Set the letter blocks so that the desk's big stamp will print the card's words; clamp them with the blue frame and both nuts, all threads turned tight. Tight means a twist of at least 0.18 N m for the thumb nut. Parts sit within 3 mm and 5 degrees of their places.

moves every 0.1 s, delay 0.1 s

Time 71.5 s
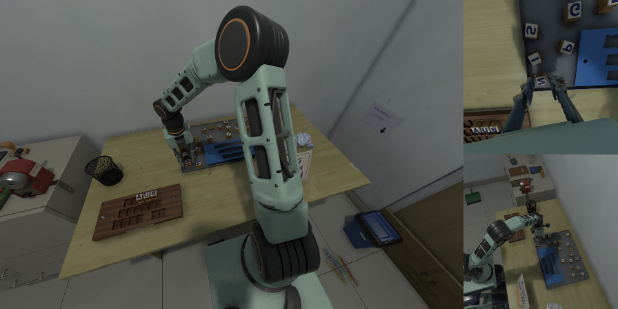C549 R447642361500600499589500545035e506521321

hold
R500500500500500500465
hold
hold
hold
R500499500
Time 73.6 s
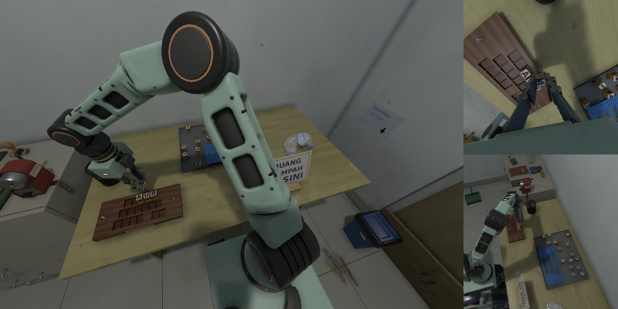C549 R408629320507599509489492599021e484524313

R479503478500482498500
R491502490500491499500
hold
hold
hold
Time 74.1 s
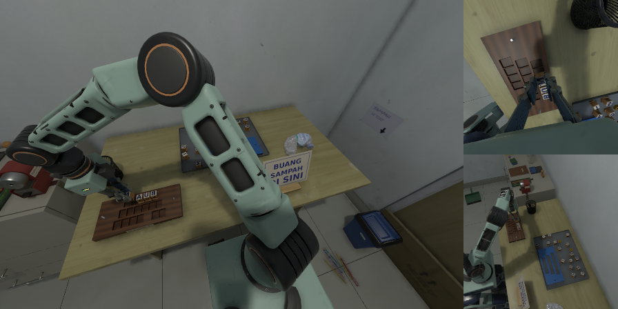C549 R403630314508599510472492596021e478527312

R499507500499500501500
R499514500
R500516501e496508507
R500514500500501500500
R500510500
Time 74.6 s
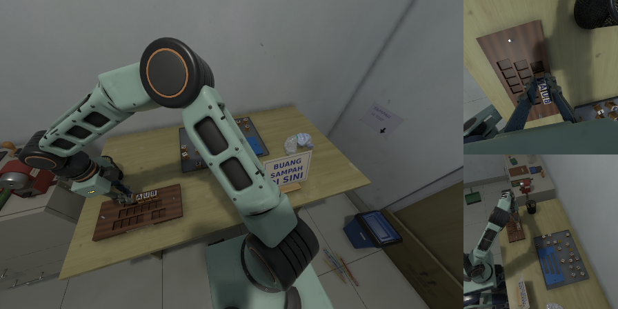C549 R402636314507599509472493596021e477530314

R500506499
R499503498
R498503497499500500500
R499503498497500502500
R500503499495500505500
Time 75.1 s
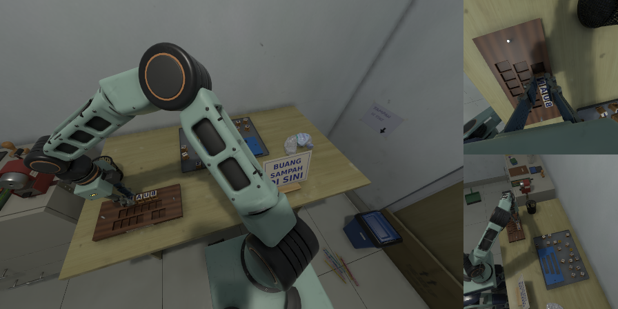C549 R402638314507599508473494596021e477530315

R500504501493500506500
R501505502493500505500
hold
R500503500499500501500
hold
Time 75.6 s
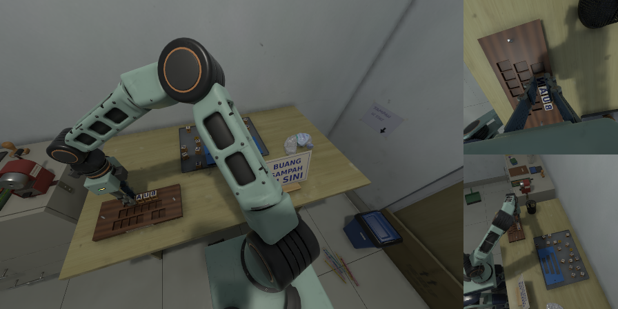C549 R403639314500600500473500596021e482530319

hold
R499503499500500500510
R499503499500500500507
hold
hold
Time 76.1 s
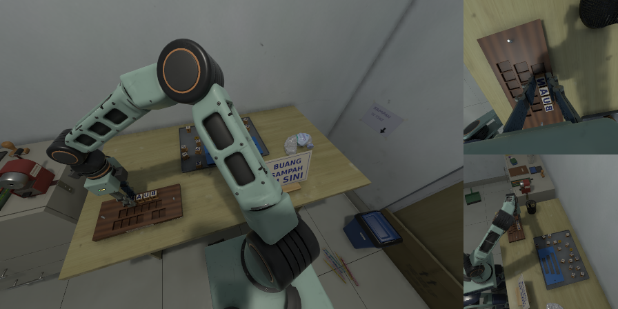C549 R403640314500600500473500596028e482531319

R500495501
R500488500
R503484504
R508486512
R515491525
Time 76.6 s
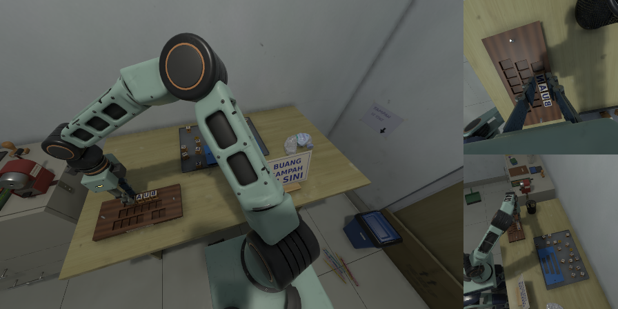C549 R404634317500600500473500596028e485528318

R522496537499499500500
R528499546499498500500
R530500549e528501516
R530500549500499500500e526503515
R531500550501499500500e525504514
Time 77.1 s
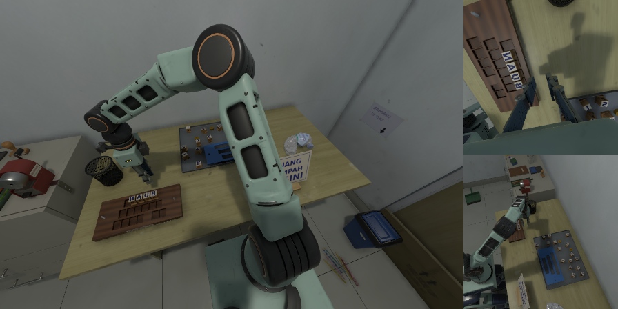C549 R419633340499600499471501596028e498528325

R531500549501499499500e523504512
R531500550500498499500
R530501549
R530501549501499500500
R530500549501499500500
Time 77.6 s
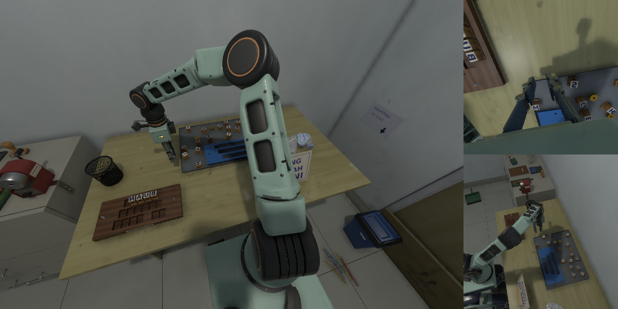C549 R436633366500600499468501595028e510531332

R530500550
R530501549500499500500
R529502547501498500500
R525504541e511516513
R518507530
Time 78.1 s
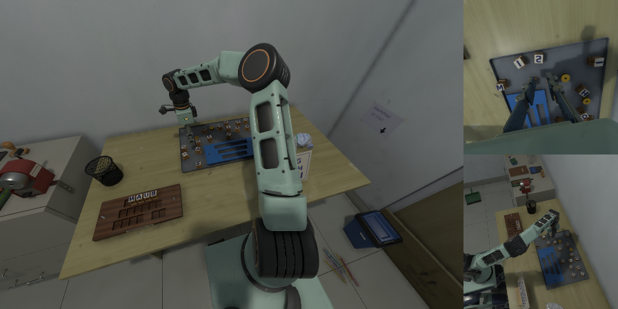C549 R451634392500600499466501594028e517539339

R510507517
hold
R501500501
hold
R500500500
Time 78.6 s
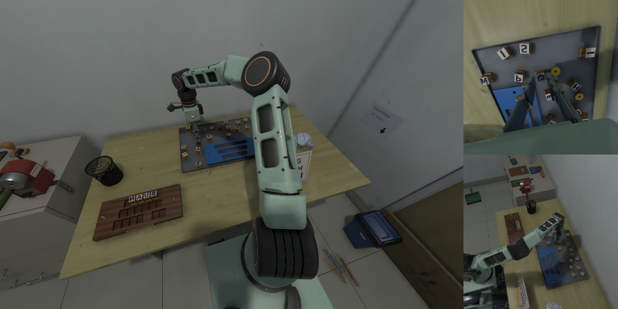C549 R454636396500600500466500594028e518541341

R499503500500500500507
R499508500
R500512501
R500513500
R500511500
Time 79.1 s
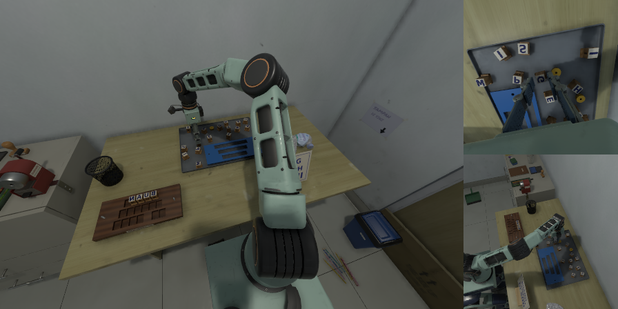C549 R454640396500600500466500594035e518543342

R500508500
R500505500
hold
hold
hold
R500500500500499500465
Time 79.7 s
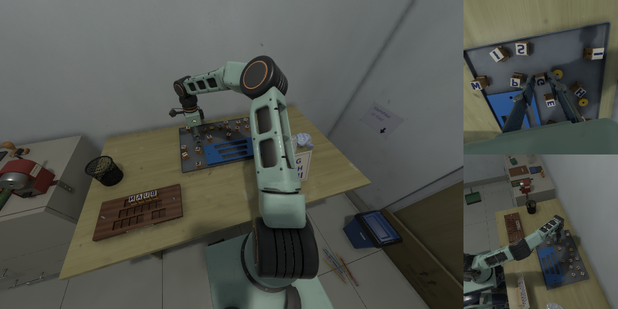C549 R454642396500600500466500594035e518544342

hold
hold
hold
hold
hold
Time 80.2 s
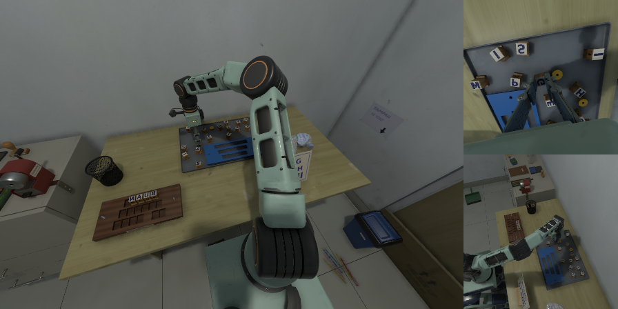C549 R454642396500600499465500594021e518544343

R500496500
R500489500
R500482500
R501478500
R498478497500504500500
R494480490500511499500
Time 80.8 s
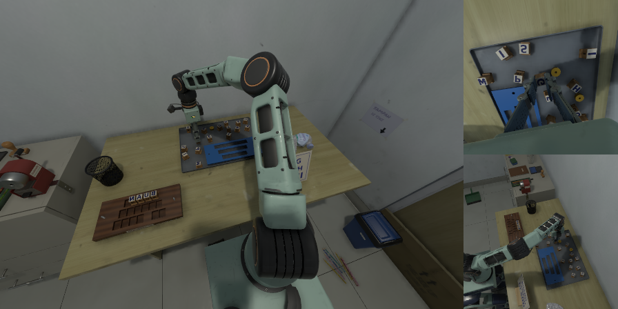C549 R454634396500600500466500594021e518540340

R486486480501521499500
R479492470501533499500e487481484
R475497463501540499500e483481482
R473499460501543499500e479481479
R473499459502544500500e478482478
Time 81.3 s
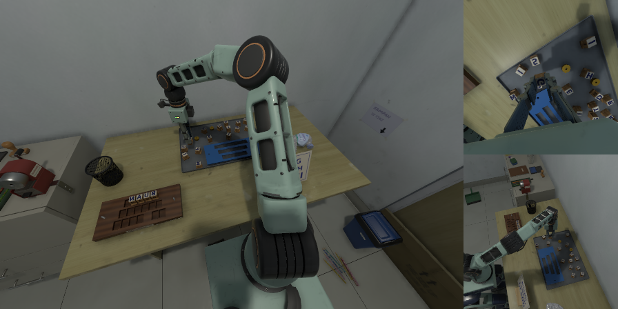C549 R444629382502600501519498598021e510530331

R473500459502545500500
R473500460502545501500
R473500461502544501500
R473499460502545501500
R473500460502544501500
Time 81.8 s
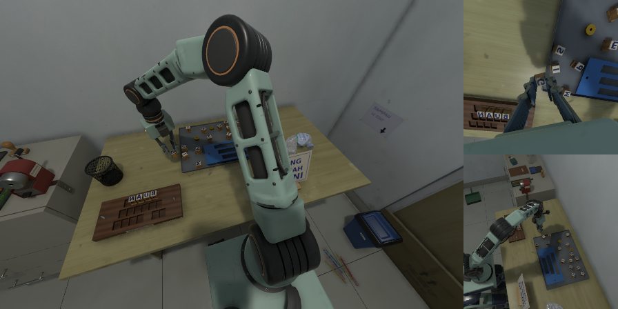C549 R430629360504600504585495552021e497522318

R473500460503544501500
R473500460503544501500e478495478
R473500459503545502500e479497479
R473500460504544502500e478498478
R473499460504545502500
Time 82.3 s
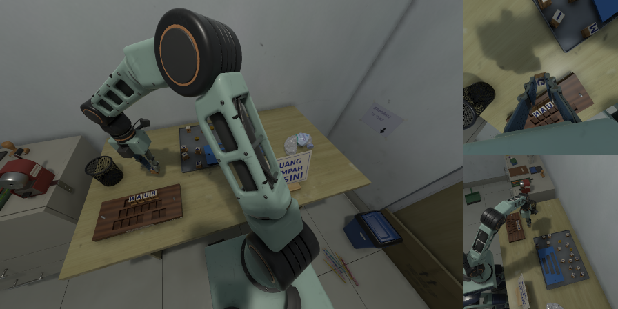C549 R415629339506600506596496473021e484520306

R473500460504544503500
R473500460504544503500
R473500461504543503500
R477501466503538503500
R484502476503527502500
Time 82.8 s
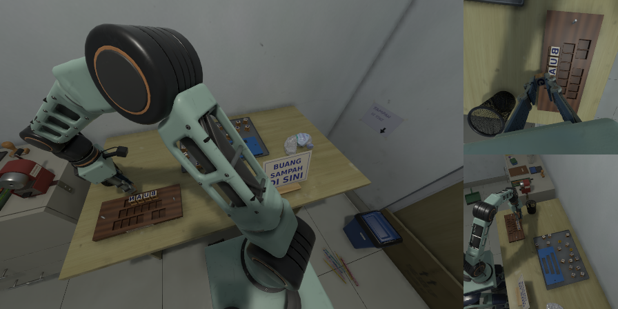C549 R400629317508599509547504412021e472521293

R491502486501516502500
R496501494500507501500
hold
hold
hold
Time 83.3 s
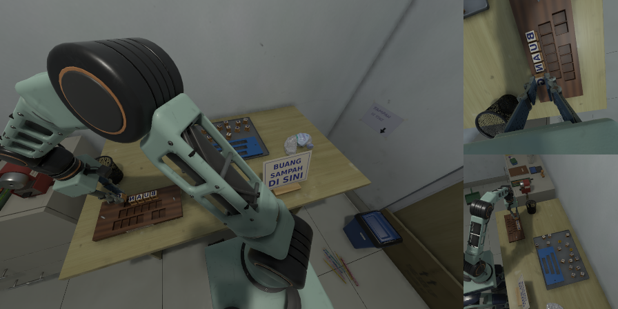C549 R397630312508599509528507404021e470522291

R501508501
R501516501
R500518501
R499514500501500500500
R500510500
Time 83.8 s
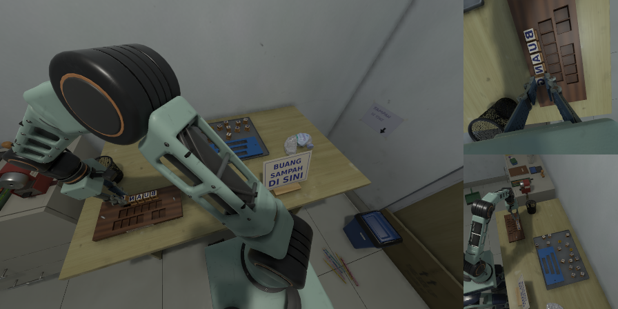C549 R397636313508599510528507404021e467524291

R500506499
R499503497
R498503495499500500500
R499504497497500502500
R501504500494500504500
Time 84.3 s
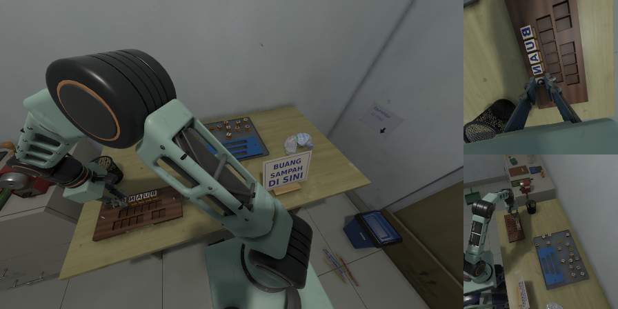C549 R397639312507599509528506404021e467525292

R502504501493500505500
R502504502494500504500e509499515
R502503502
R501502501498500501500
hold
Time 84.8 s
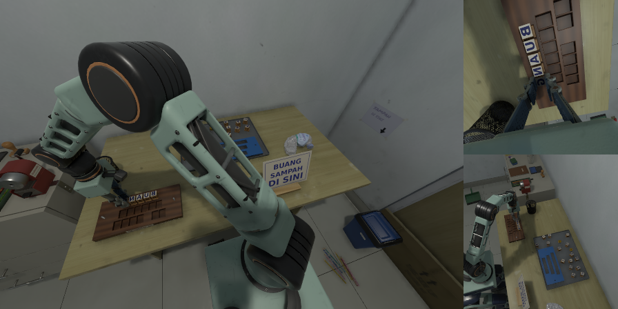C549 R397640313501600500528500404021e471524297

hold
R501502500500500499510
R501502500500500499507
hold
hold
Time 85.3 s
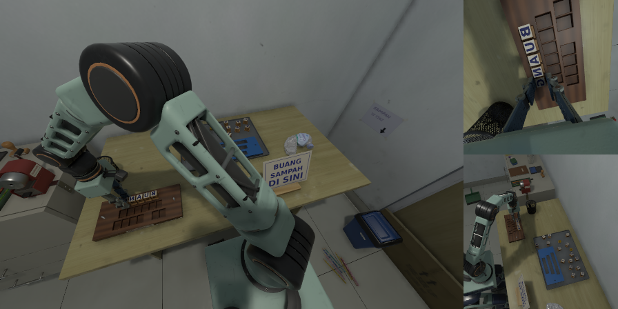C549 R398640313501600500528500404028e470524297

R500498501
R499492501
R500485502
R504484508500496501500
R510488517500490500500
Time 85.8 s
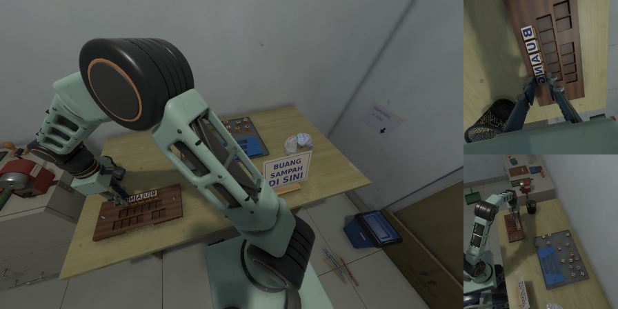C549 R398635314501600500530500405028e473522297

R518493531500483500500
R523497543500477500500
R527499550500474500500
R527500550500473500500
R528500551500473500500
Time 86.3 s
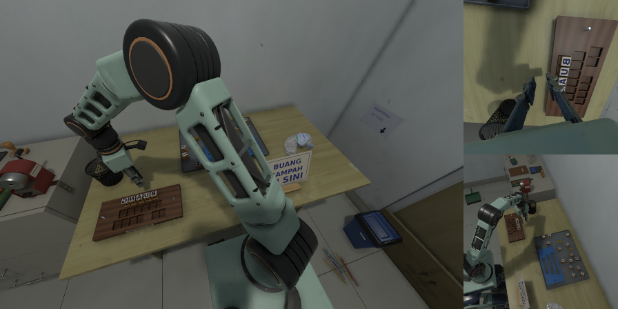C549 R410633336500600500566500425028e482521307

R528500551500473500500
R528500551500473499500e519509526
R527500550500473499500e519510526
R527500550500473500500e518511525
R527500550500473500500e518512524
